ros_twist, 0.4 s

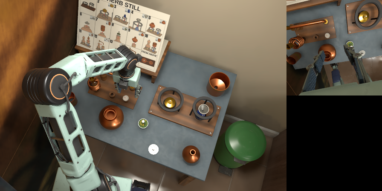R 466 -21 227, -4 1 -100, -13 -99 0, 65. Base. Camera -2 -159 1416, 36 6 -93, 16 -99 0

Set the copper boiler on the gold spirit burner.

twist: {linear: {x: -0.069, y: 0.113, z: -0.040}, angular: {x: -0.21, y: -0.56, z: -0.36}}
gripper: {position: 0.075}
cmd_vel: {linear: {x: 0.000, y: 0.000}, angular: {z: 0.000}}
